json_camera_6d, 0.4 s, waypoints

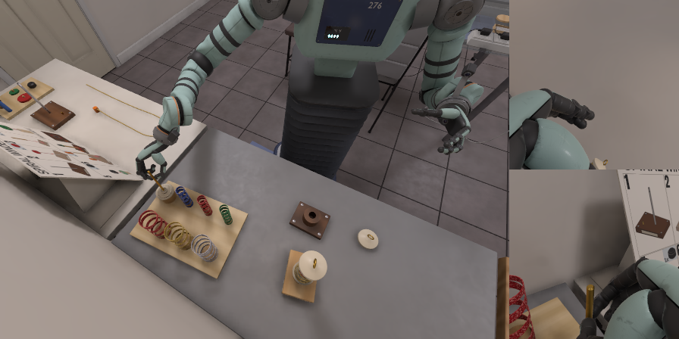R -281 29 636, 10 94 31, -99 11 -3, 0, tips 14 31 91, 15 46 93, 5 37 62. L 367 -86 473, -97 14 -22, -24 -82 52, 81, tips 13 10 103, 18 -89 104, 3 -89 105. Camera 681, -3 -52 -85
{"right": {"position": [-0.281, 0.029, 0.636], "rotation": [0.066, 0.308, -0.949, -0.993, 0.111, -0.033], "gripper": 0.000, "thumb": [0.014, 0.031, 0.091], "index": [0.015, 0.046, 0.093], "middle": [0.005, 0.037, 0.062]}, "left": {"position": [0.367, -0.086, 0.473], "rotation": [0.104, -0.552, -0.827, -0.239, -0.821, 0.518], "gripper": 0.081, "thumb": [0.013, 0.010, 0.103], "index": [0.018, -0.089, 0.104], "middle": [0.003, -0.089, 0.105]}}

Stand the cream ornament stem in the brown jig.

{"right": {"position": [-0.281, 0.026, 0.632], "rotation": [0.066, 0.308, -0.949, -0.993, 0.111, -0.033], "gripper": 0.000, "thumb": [0.015, 0.033, 0.090], "index": [0.017, 0.042, 0.091], "middle": [0.005, 0.037, 0.060]}, "left": {"position": [0.367, -0.086, 0.473], "rotation": [0.103, -0.551, -0.828, -0.239, -0.822, 0.517], "gripper": 0.081, "thumb": [0.013, 0.010, 0.103], "index": [0.018, -0.089, 0.104], "middle": [0.003, -0.089, 0.105]}}
